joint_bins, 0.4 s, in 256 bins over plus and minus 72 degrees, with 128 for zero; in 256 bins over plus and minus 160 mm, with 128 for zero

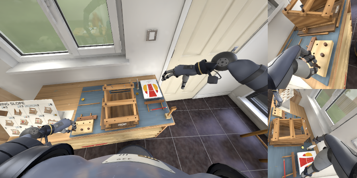R joints 81 65 -79 111 107 -53 -29, 494 -181 1171, 5 13 -99, 37 92 14, 96, tips 15 -12 123, 24 106 124, 7 107 125, -10 40 66, -22 39 60. L joints -51 43 28 100 92 -44 -67, 246 472 863, 0 0 -100, -86 52 0, 8, tips 15 -33 125, 24 -58 125, 6 -54 126, -10 -40 66, -21 -39 60. Torso joints 855. Base. Head 6 52. Camera 125 8 1559, 61 6 -79, 11 -99 0

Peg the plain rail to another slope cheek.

128 128 128 128 128 128 128 255 128 128 128 128 128 128 128 128 128 128 128 128 128 128 128 133 144 120 150 105 125 178 0 129 120 125 127 131 127 128 132 127 128 128 125 129 128 125 128 128 128 128 128 128
